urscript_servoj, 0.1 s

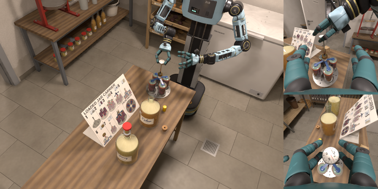R joints 25 19 -35 109 5 -73 122, 588 -97 1067, 77 12 -63, 16 -99 1, 38, tips 18 -27 131, 19 27 131, -19 27 131, -19 -28 131. L joints 13 34 -36 103 -73 30 -164, 490 7 1055, 41 -90 -12, -91 -41 0, 112, tips 19 66 131, 19 -66 131, -19 -66 131, -19 66 131. Torso joints 833. Base. Camera 1815 316 2198, -59 -27 -76, -45 89 4
servoj([0.4418, 0.3356, -0.6192, 1.9062, 0.0917, -1.2798, 2.1309]) # right
rq_move(168) # right
set_thumb([0.018, -0.027, 0.131]) # right
set_index([0.019, 0.027, 0.131]) # right
set_middle([-0.019, 0.027, 0.131]) # right
set_ring([-0.019, -0.028, 0.131]) # right
servoj([0.2206, 0.5968, -0.6326, 1.7927, -1.2670, 0.5238, -2.8593]) # left
rq_move(0) # left
set_thumb([0.019, 0.066, 0.131]) # left
set_index([0.019, -0.066, 0.131]) # left
set_middle([-0.019, -0.066, 0.131]) # left
set_ring([-0.019, 0.066, 0.131]) # left
set_torso([0.833])
set_base([0.000, 0.000, 0.0000])

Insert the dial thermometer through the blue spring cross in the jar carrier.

servoj([0.4096, 0.3376, -0.6279, 1.8769, 0.0675, -1.2248, 2.1398]) # right
set_middle([-0.019, 0.013, 0.127]) # right
set_ring([-0.019, -0.013, 0.128]) # right
set_base([0.000, 0.000, 0.0001])
